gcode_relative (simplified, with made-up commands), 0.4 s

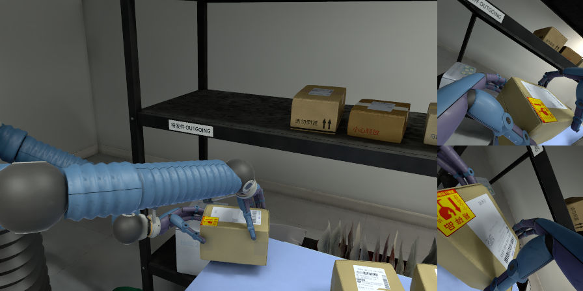R 875 -350 152, 29 -4 -96, 42 90 9, 116, tips 13 -29 138, 22 112 141, 5 112 141, -11 113 137. L 745 -290 121, 88 -40 -26, -42 -91 0, 116, tips 14 28 138, 22 -113 141, 6 -113 141, -11 -114 137. Camera 489 -1220 731, 28 90 -34, 95 -30 1

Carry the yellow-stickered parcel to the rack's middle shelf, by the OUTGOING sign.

T1 G91 G1 X0.5 Y0.6 Z6.8 A0.0 B0.0 C0.0 S111.4
T1 M100 (thumb) 1.1 0.0 0.1
T1 M100 (middle) -0.5 -0.8 0.9
T1 M100 (ring) -0.4 1.2 -0.5
T2 G91 G1 X0.6 Y1.4 Z6.3 A0.0 B0.0 C0.0 S110.7
T2 M100 (thumb) 1.3 0.1 -0.4
